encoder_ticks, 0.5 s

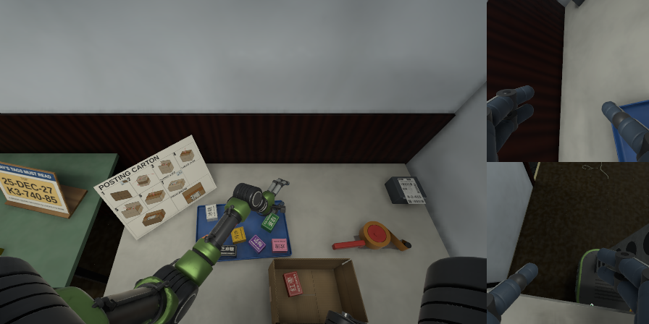R joints -57 -57 124 -9 -114 -58, -25 -309 172, -55 -9 -83, -22 98 4, 67, tips 0 -43 145, 12 41 146, -12 41 147. L joints -33 8 78 23 -68 -5, 533 -159 182, 59 -66 -46, -58 5 -81, 78, tips 0 48 145, 12 -46 147, -12 -47 146. Torso joints 784. Base. Head 0 55. Camera 103 -2 1019, 57 0 -82, 0 -100 0
1394,1395,3456,1950,748,1386,67,0,-43,145,12,41,146,-12,41,147,1673,2142,2941,2304,1274,1988,78,0,48,145,12,-46,147,-12,-47,146,784,0,0,2048,2049,2674

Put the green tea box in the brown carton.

1357,1392,3459,1985,767,1412,68,0,-43,145,12,42,146,-12,42,147,1657,2151,2909,2353,1288,2294,78,0,48,145,12,-47,147,-12,-47,146,785,0,0,2048,2050,2674
